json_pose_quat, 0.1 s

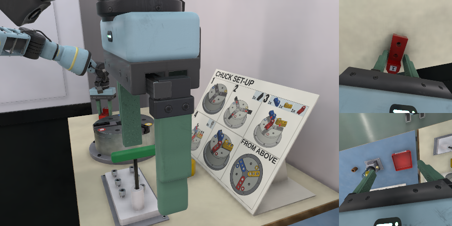R 312 -388 300, 0 0 -100, 0 100 0, 110. L 399 658 22, 1 0 -100, -88 47 -1, 41. Base. Camera 255 -598 413, 34 89 -31, 93 -36 -2
{"right": {"position": [0.312, -0.388, 0.300], "rotation": [0.000, 0.000, 1.000, 0.000], "gripper": 0.110}, "left": {"position": [0.399, 0.658, 0.022], "rotation": [0.005, -0.516, 0.857, -0.004], "gripper": 0.041}, "base": [0.000, 0.000, 0.000]}

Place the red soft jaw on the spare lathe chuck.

{"left": {"position": [0.398, 0.658, 0.022], "gripper": 0.001}}
